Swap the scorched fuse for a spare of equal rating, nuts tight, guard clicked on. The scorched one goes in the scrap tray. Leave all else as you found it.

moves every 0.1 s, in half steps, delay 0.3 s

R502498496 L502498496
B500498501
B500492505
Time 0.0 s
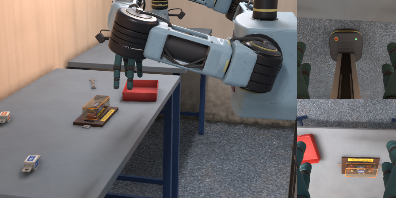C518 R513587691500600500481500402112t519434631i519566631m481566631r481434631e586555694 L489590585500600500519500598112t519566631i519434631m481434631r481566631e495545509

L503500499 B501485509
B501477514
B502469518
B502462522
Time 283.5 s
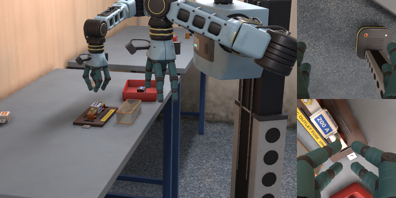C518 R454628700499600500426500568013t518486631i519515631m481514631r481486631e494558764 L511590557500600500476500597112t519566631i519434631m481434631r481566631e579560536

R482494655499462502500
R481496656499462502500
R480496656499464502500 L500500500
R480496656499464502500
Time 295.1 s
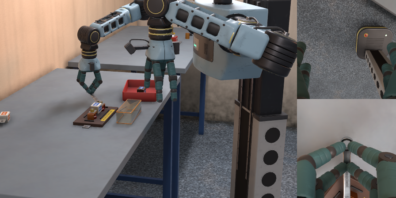C518 R444639728497600507594500535002t518491629i519509630m481507630r481494630e501562772 L510590558500600500476500597112t519566631i519434631m481434631r481566631e579561536

R512498481
R504496497
R502496496
hold
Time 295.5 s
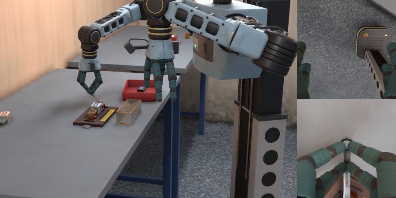C518 R444639728497600507594500535002t518491629i519509630m481506630r481494630e501562772 L510589558500600500476500597112t519566631i519434631m481434631r481566631e579561536

hold
hold
hold
hold
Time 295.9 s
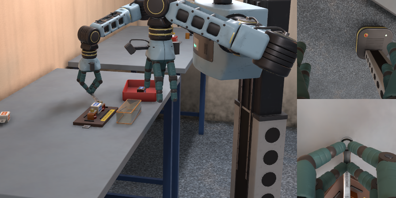C518 R444639728497600508594500535002t518491629i519509630m481507630r481494630e501562772 L510590557500600500476500597112t519566631i519434631m481434631r481566631e579561536

hold
R504498493
R507498490
R509498487
R511498483
R512498481
R504496496500500500500
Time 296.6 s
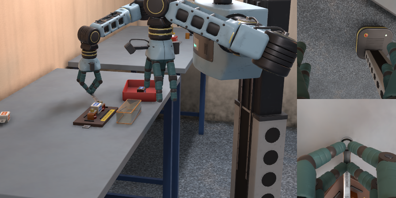C518 R444639728497600508594500535002t518491629i519509630m481507630r481494630e501562772 L510590558500600500476500597112t519566631i519434631m481434631r481566631e579561536

R502496496
hold
hold
hold
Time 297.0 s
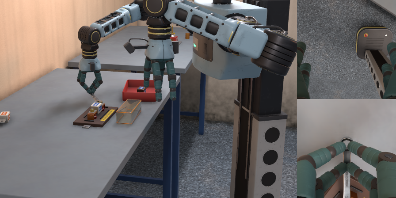C518 R444639728497600507594500535002t518491629i519509630m481506630r481494630e501562772 L510589559500600500476501597112t519566631i519434631m481434631r481566631e579561536

hold
hold
R505500494497498501500
hold
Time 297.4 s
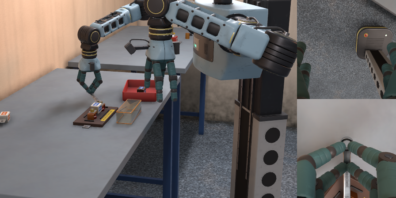C518 R444639727497600508594500535002t518491629i519509630m481507630r481494630e501562772 L510590558500600500476500597112t519566631i519434631m481434631r481566631e579561536

R507500490
R509498487498500499500
R513498484
R512498481
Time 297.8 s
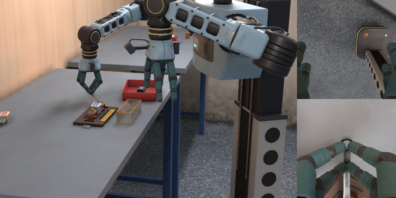C518 R444639727497600507593500536002t518491629i519509630m481506630r481494630e501563772 L510590558500600500476500597112t519566631i519434631m481434631r481566631e579561536

R504496497500500500500
hold
hold
hold
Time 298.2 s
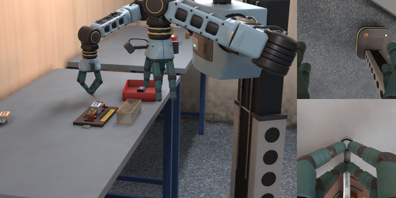C518 R444639728497600507594500535002t518491629i519509630m481506630r481494630e501563772 L510589559500600500476501597112t519566631i519434631m481434631r481566631e579561536

hold
hold
R504498496
R506498492
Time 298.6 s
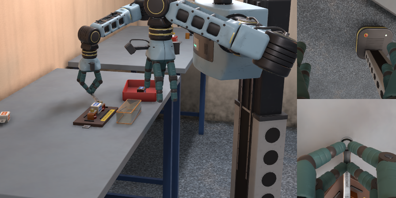C518 R444639728497600508594500535002t518491629i519509630m481507630r481494630e501563772 L510590558500600500476500597112t519566631i519434631m481434631r481566631e579561536

R509498487
R511498483
R512498481498498499500
R504496497500500500500
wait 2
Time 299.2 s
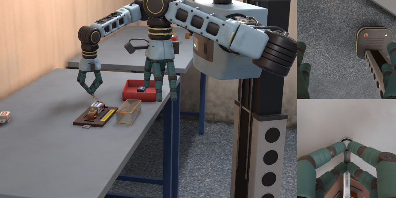C518 R444639728497600507594500535002t518491629i519509630m481506630r481494630e501563772 L510589558500600500476500597112t519566631i519434631m481434631r481566631e579561536

R504498497
hold
hold
R502498496498498499500
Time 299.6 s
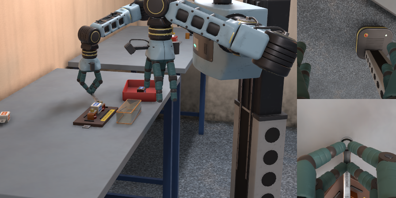C518 R444639728497600508594500535002t518491629i519509630m481507630r481494630e501563772 L510590558500600500476500597112t519566631i519434631m481434631r481566631e579561536

R496498494498494499500
R493498492498490499500
R490498493499488502500
R488498492499488502500
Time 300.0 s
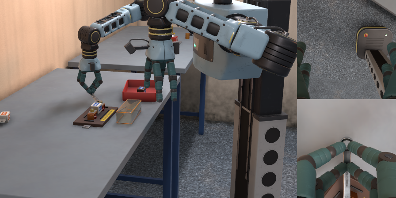C518 R444639728497600507594500535002t518491629i519509630m481507630r481494630e501563772 L510590558500600500476500597112t519566631i519434631m481434631r481566631e579561536

hold
R497498496
R503498495
R506498492
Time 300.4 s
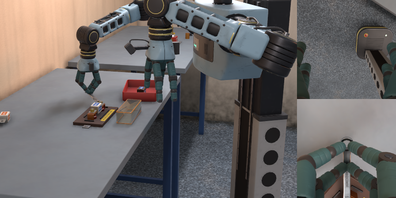C518 R442639726497600507592500540002t518491629i519509630m481507630r481494630e500563771 L510590557500600500476500597112t519566631i519434631m481434631r481566631e579561536

R507498490
R509498491
R508498493
hold
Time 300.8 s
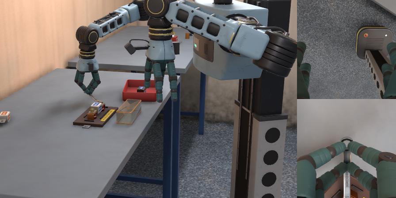C518 R442639726496600507591500542002t518491629i519509630m481507630r481494630e500563770 L510590558500600500476500597112t519566631i519434631m481434631r481566631e579561536

hold
hold
R517498502500512500500
R532500507500526500500
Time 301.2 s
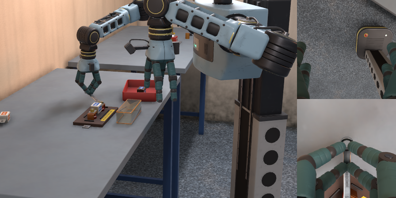C518 R443639725496600507591501542002t518491629i519509630m481507630r481494630e500563770 L510590558500600500476500597112t519566631i519434631m481434631r481566631e579561536

R556500513500548500500
R573500515498564499500
R587500510499572497500
R590498503501576498500
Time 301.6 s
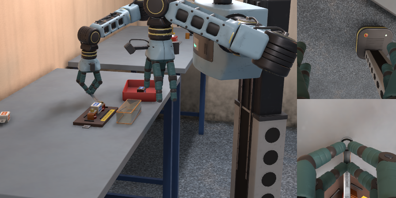C518 R444639726497600507593501537002t518491629i519509630m481507630r481494630e501563772 L510590558500600500476500597112t519566631i519434631m481434631r481566631e579561536

R589498493501574498500
R586498485501572498500
R580500480499568497500
R574500473499564497500
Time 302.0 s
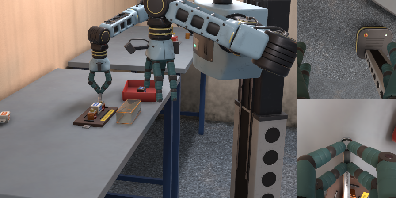C518 R456639728499600507600501502002t518491629i519509629m481507630r481494630e508564777 L510590558500600500476500597112t519566631i519434631m481434631r481566631e579561536

R567498469499560497500
R562498466499558497500
R556498464499554497500
R553498462498552499500
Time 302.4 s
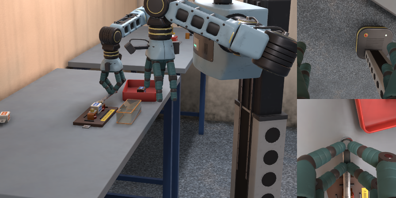C518 R468639726502600507594501465002t518491629i519509629m481506630r481494630e513565780 L510590558500600500476500597112t519566631i519434631m481434631r481566631e579561536

R547498461498548499500
R542498461498544499500
R537498463499540497500e480494490
R531498464499536497500
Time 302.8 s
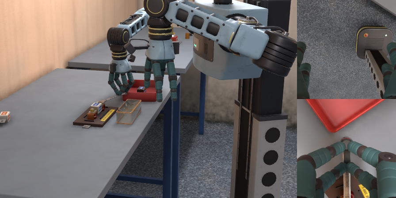C518 R477639722504600506579500439002t518491629i519509629m481506630r481494630e515566781 L510590558500600500476500597112t519566631i519434631m481434631r481566631e579561536

R522498473498526499500
hold
hold
hold
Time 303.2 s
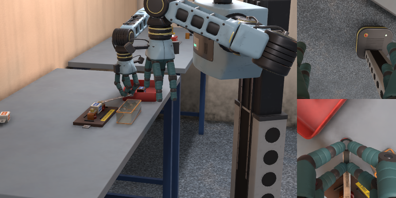C518 R482639717506600505564500423002t518491629i519509629m481506630r481494630e513565780 L510589558500600500476500597112t519566631i519434631m481434631r481566631e579561536

R506498492
hold
R502498496498498499500
R496498504498488499500
R492498512498484499500
R489500512500482500500
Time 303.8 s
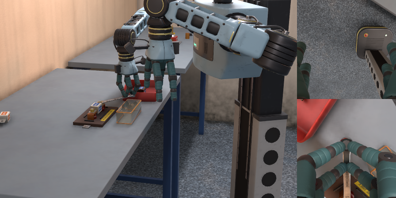C518 R483639715506600505559500419002t518491629i519509629m481506630r481494630e512565779 L510590558500600500476500597112t519566631i519434631m481434631r481566631e579561536

R491500509500486500500
hold
hold
hold
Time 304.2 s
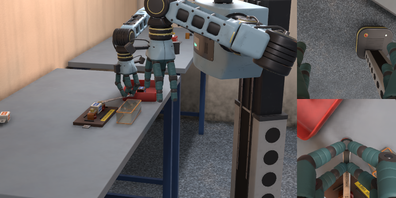C518 R482639717506600505565500424002t518491629i519509630m481506630r481494630e513565780 L510590558500600500476500597112t519566631i519434631m481434631r481566631e579561536

hold
R504498502
R506500505
R510500512
R515500519
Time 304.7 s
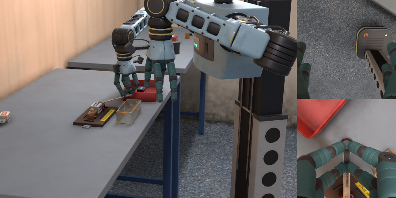C518 R482639718506600505567500426002t518491629i519509630m481506630r481494630e513565780 L510590558500600500476500597112t519566631i519434631m481434631r481566631e579561536

R518498522
R518498522
R515496519
R511490514
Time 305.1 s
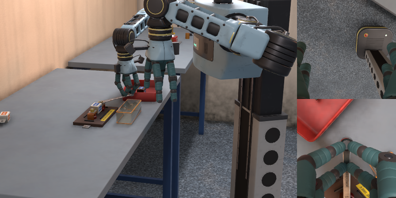C518 R483639719506600505567500426002t518491629i519509630m481506630r481494630e516566781 L510590557500600500476500597112t519566631i519434631m481434631r481566631e579561536

R507476508500504500500
R504462497500512500500
R499450470500530500500
R494446436500548500500
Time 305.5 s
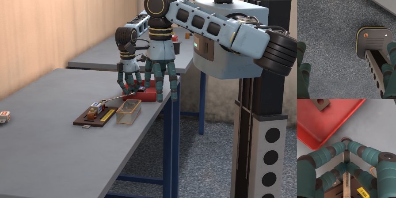C518 R485638722506600505567500426002t518491629i519509630m481506630r481494630e520566783 L510590558500600500476500597112t519566631i519434631m481434631r481566631e579561536

R489450398500560500500e399474447 Le500502500
R485460369500566500500e376466422
R483470352500568500500
R485480344500570500500
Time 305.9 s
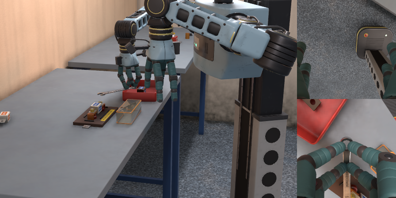C518 R484631717507600504553500415002t518491629i519509630m481506630r481494630e518565782 L511590558500600500476500597112t519566631i519434631m481434631r481566631e579561536

R485486340500570500500
R487494339497570501500
R486500341497568501500
R487506343497568501500e433494361
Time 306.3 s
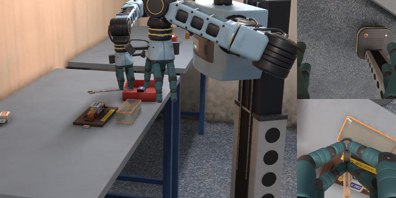C518 R481626693508600502518501402002t518491629i519509630m481506630r481494630e497559768 L510590557500600500476500597112t519566631i519434631m481434631r481566631e579562536

R486510354497570501500e450498369
R488514368496570503500e465502384
R490518387496570503500e477506399
R492520404496570503500
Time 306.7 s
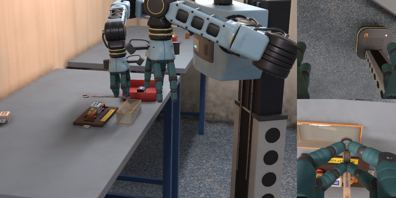C518 R479626668508600500480502402002t518491629i519509630m481506630r481494630e483557746 L510590557500600500476500597112t519566631i519434631m481434631r481566631e579562536

R492524422496570503500
R494530436496568503500
R495536457497560501500
R497538474497552501500
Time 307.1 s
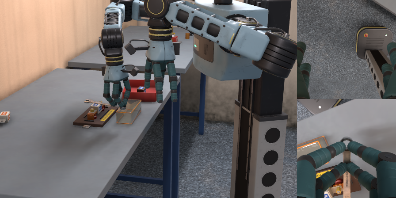C518 R477629649507600497444501417002t518491629i519509630m481506630r481494630e478558727 L510590557500600500476500597112t519566631i519434631m481434631r481566631e579561536

R499538488499534502500
R500534496
R500524500
R501512503
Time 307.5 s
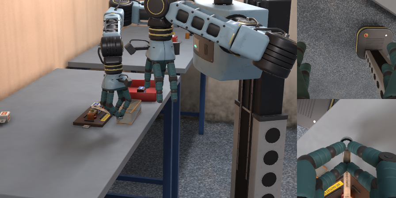C518 R476635642505600494420501440002t518491629i519509630m481506630r481494630e477561720 L510590557500600500476500597112t519566631i519434631m481434631r481566631e579562536

hold
hold
hold
hold
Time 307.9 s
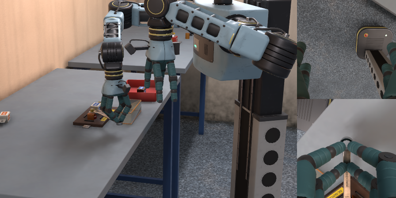C518 R476639641505600494417500444002t518491629i519509630m481506630r481494630e477563718 L510590557500600500476500597112t519566631i519434631m481434631r481566631e579562536

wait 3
R499500506500502500500
R495500506
R491500509500504500500
R488500510
R490500511
R491500509499502502500
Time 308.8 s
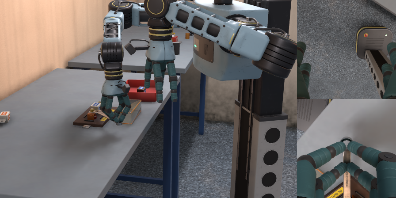C518 R476639641505600494417500445002t518491629i519509630m481506630r481494630e477563719 L510590557500600500476500597112t519566631i519434631m481434631r481566631e579562536

hold
R497498505
R497498505
R497498505
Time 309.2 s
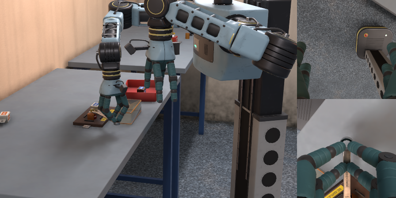C518 R474639643504600493416500446002t518491629i519509630m481506630r481494630e477563720 L510590557500600500476500597112t519566631i519434631m481434631r481566631e579562536

R497498505
R499500506
R498500508
R495500509
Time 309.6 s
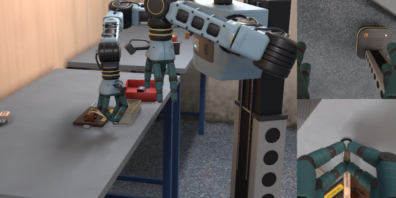C518 R473639643504600493416500446002t518491629i519509630m481506630r481494630e477563721 L510590557500600500476500597112t519566631i519434631m481434631r481566631e579562536

R495498511
R495498511
R495498511
R494498512
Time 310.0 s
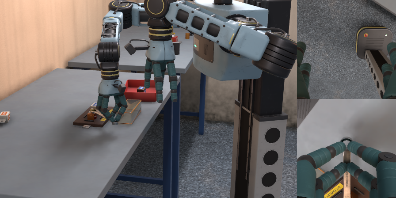C518 R472639644504600493416500446002t518491629i519509630m481506630r481494630e477563721 L510590557500600500476500597112t519566631i519434631m481434631r481566631e579562536

hold
hold
hold
R487500495500514500500e499496484
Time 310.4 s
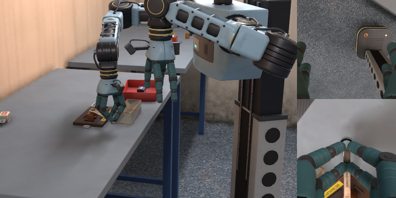C518 R471639645504600493416500446002t518491629i519509630m481507630r481494630e477563723 L510590557500600500476500597112t519566631i519434631m481434631r481566631e579562536

R469500486500532500500
R442500477500554500500
R423500475500572500500
R410500479500582500500
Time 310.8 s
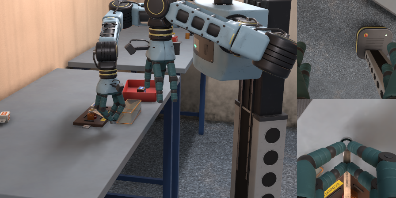C518 R470639645504600493415500447002t518491629i519509630m481507630r481494630e477563723 L511590557500600500476500597112t519566631i519434631m481434631r481566631e579562536

R405500488500584500500
R408500501499582502500e501502471
R412498509499578502500
R417498518501574503500
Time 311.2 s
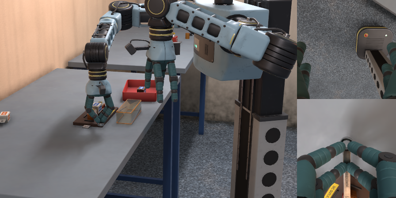C518 R460639641502600492402500478002t518491629i519509630m481506630r481494630e477564717 L511590557500600500476500597112t519566631i519434631m481434631r481566631e579562536

R422498526501572503500
R427498533501568503500
R433498536499564502500
R440498539499560502500
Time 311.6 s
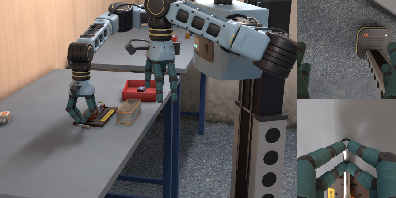C518 R446639640499600492402501521002t518491629i519509629m481506630r481494630e477565713 L511590557500600500476500597112t519566631i519434631m481434631r481566631e579561536

R445500542501556503500
R452500543502552501500
R458500544502550501500
R462500544502546501500e501494503
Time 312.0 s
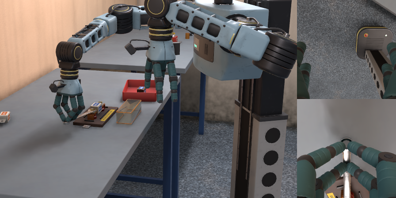C518 R435639645496600493416501554002t518491629i519509629m481506630r481494630e477566712 L511590557500600500476500597112t519566631i519434631m481434631r481566631e579561536

R469498540501540503500e501492507
R478498531501530503500
hold
hold
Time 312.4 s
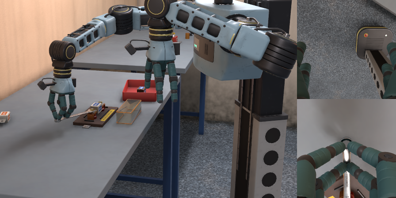C518 R428639650495600495433501574002t518491629i519509629m481506630r481494630e477567712 L511590557500600500476500597112t519566631i519434631m481434631r481566631e579561536

hold
hold
R504500502500494500500
R510500494500486500500
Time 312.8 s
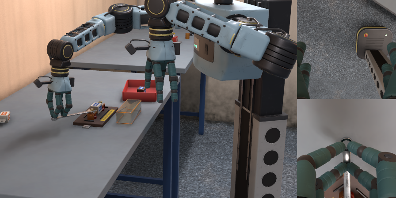C518 R426639653494600495442500581002t518491629i519509629m481506630r481494630e477566713 L511590557500600500476500597112t519566631i519434631m481434631r481566631e579561536

R512500490500482500500
R512500490502484501500
R510498494
hold
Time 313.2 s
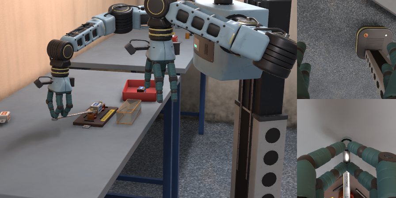C518 R426639652494600495438500579002t518491629i519509630m481506629r481494630e477566713 L510590557500600500476500597112t519566631i519434631m481434631r481566631e579561536

hold
hold
hold
R500498500
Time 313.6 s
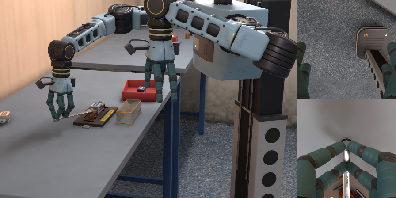C518 R427639651494600495435500576002t518491629i519509630m481506630r481494630e477566712 L510590557500600500476500597112t519566631i519434631m481434631r481566631e579561536

R497500496
R494500490
R490500484
R488498480
R486498479499498502500
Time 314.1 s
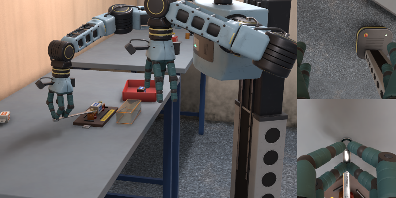C518 R427639650494600495434500575002t518491629i519509630m481506630r481494630e477566712 L511590557500600500476500597112t519566631i519434631m481434631r481566631e579561536

R488494483
R494490490
R499474506500496500500
R505460530498490499500
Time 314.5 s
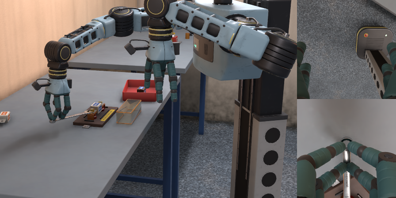C518 R425639647494600495434500575002t518491629i519509630m481506630r481494630e478568706 L510590557500600500476500597112t519566631i519434631m481434631r481566631e579561536

R510458570498484499500
R515464613500478500500e491466623
R521476645500476500500e500466646
R523484662500474500500
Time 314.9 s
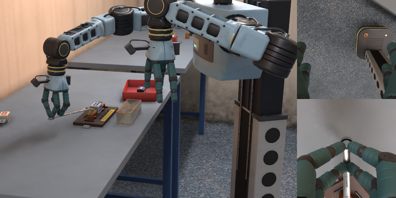C518 R424635648494600495432500573002t518491629i519509630m481506630r481494630e478567706 L510590557500600500476500597112t519566631i519434631m481434631r481566631e579561536

R526490670501474498500
R525492672501472498500
R525496672501472498500
R525498672501472498500e562496625
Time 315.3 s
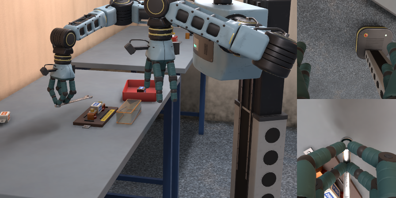C518 R427632670494600493422499563002t518491629i519509630m481506630r481494630e478561729 L510590557500600500476500597112t519566631i519434631m481434631r481566631e579561536

R524502674501474498500
R527504673501474498500
R527506673501474498500
R525508672501472498500
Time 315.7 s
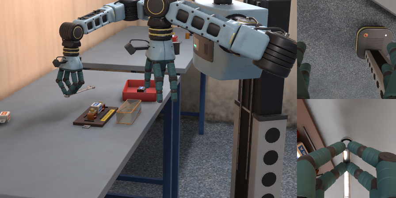C518 R430631697495600493414499550002t518491629i519509630m481506630r481494630e485560752 L510590557500600500476500597112t519566631i519434631m481434631r481566631e579561536

R525510672501472498500
R525512672503472499500
R525516672503474499500
R524518669503474499500
